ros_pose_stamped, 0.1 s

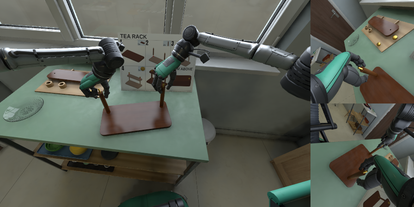R 526 -145 135, 1 0 -100, -25 97 0, 26, tips 15 26 125, 23 67 125, 6 67 126, -10 40 66, -21 40 59. L 532 123 135, 1 -1 -100, -35 -93 1, 26, tips 15 -27 124, 23 -67 126, 6 -68 125, -10 -40 66, -22 -39 60. Base. Head -11 41. Camera 136 -17 493, 65 -15 -75, -20 -98 2
right_pose: {position: {x: 0.5263, y: -0.1446, z: 0.1355}, orientation: {x: -0.126, y: 0.992, z: 0.001, w: 0.005}}
right_gripper: {position: 0.0262}
right_thumb: {thumb_x: 0.0145, thumb_y: 0.0260, thumb_z: 0.1245}
right_index: {index_x: 0.0235, index_y: 0.0673, index_z: 0.1254}
right_middle: {middle_x: 0.0058, middle_y: 0.0671, middle_z: 0.1256}
right_ring: {ring_x: -0.0098, ring_y: 0.0400, ring_z: 0.0658}
right_little: {little_x: -0.0212, little_y: 0.0395, little_z: 0.0592}
left_pose: {position: {x: 0.5315, y: 0.1234, z: 0.1353}, orientation: {x: 0.984, y: -0.180, z: 0.007, w: 0.005}}
left_gripper: {position: 0.0261}
left_thumb: {thumb_x: 0.0150, thumb_y: -0.0265, thumb_z: 0.1238}
left_index: {index_x: 0.0234, index_y: -0.0673, index_z: 0.1256}
left_middle: {middle_x: 0.0058, middle_y: -0.0679, middle_z: 0.1249}
left_ring: {ring_x: -0.0102, ring_y: -0.0404, ring_z: 0.0657}
left_little: {little_x: -0.0215, little_y: -0.0386, little_z: 0.0597}
base: {forward: 0.0000, left: 0.0000, turn_left: 0.000}
head: {pan: -0.200, tilt: 0.720}

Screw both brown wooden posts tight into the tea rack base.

right_pose: {position: {x: 0.5264, y: -0.1431, z: 0.1349}, orientation: {x: -0.337, y: 0.942, z: 0.002, w: 0.003}}
right_gripper: {position: 0.0258}
right_thumb: {thumb_x: 0.0145, thumb_y: 0.0261, thumb_z: 0.1245}
right_index: {index_x: 0.0235, index_y: 0.0667, index_z: 0.1255}
right_middle: {middle_x: 0.0058, middle_y: 0.0673, middle_z: 0.1257}
right_ring: {ring_x: -0.0099, ring_y: 0.0399, ring_z: 0.0657}
right_little: {little_x: -0.0210, little_y: 0.0395, little_z: 0.0593}
left_pose: {position: {x: 0.5303, y: 0.1235, z: 0.1355}, orientation: {x: 0.999, y: 0.039, z: -0.002, w: 0.001}}
left_gripper: {position: 0.0264}
left_thumb: {thumb_x: 0.0152, thumb_y: -0.0266, thumb_z: 0.1238}
left_index: {index_x: 0.0240, index_y: -0.0671, index_z: 0.1259}
left_middle: {middle_x: 0.0058, middle_y: -0.0686, middle_z: 0.1250}
left_ring: {ring_x: -0.0102, ring_y: -0.0404, ring_z: 0.0652}
left_little: {little_x: -0.0213, little_y: -0.0386, little_z: 0.0598}
base: {forward: 0.0000, left: -0.0002, turn_left: 0.000}
